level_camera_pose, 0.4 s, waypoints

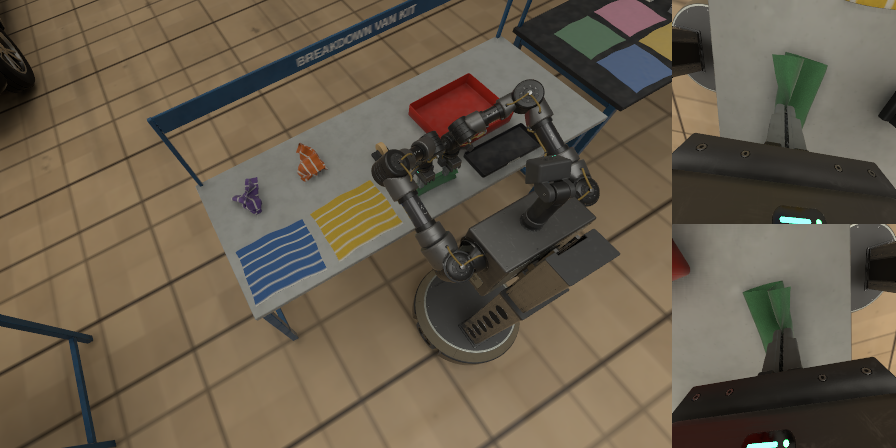R 366 1333 905, 3 100 -6, 44 -7 -90, 2. L 252 1332 846, 4 100 -6, -47 7 88, 2. Base. Camera 1407, -8 89 45, 100 9 0
R592833476503600494544493410002 L563833462504600494453507588002 B500500500

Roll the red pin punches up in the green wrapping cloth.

R589836481506599490543489411004 L560836467505599490453511587005
